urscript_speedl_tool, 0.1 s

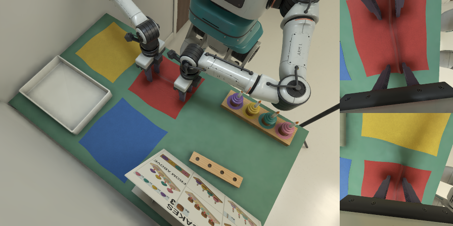R -70 796 496, 0 100 0, 56 0 83, 43. L 70 796 400, 0 100 0, 56 0 83, 42. Base. Camera 1590, 0 93 37, 100 0 0

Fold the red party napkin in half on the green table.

speedl(in_tool([0.000, 0.000, 0.000, 0.00, 0.00, 0.00]), a=5) # right
rq_move(172) # right
speedl(in_tool([0.000, 0.000, 0.000, 0.00, 0.00, 0.00]), a=5) # left
rq_move(172) # left
set_base([0.000, 0.000, 0.00])
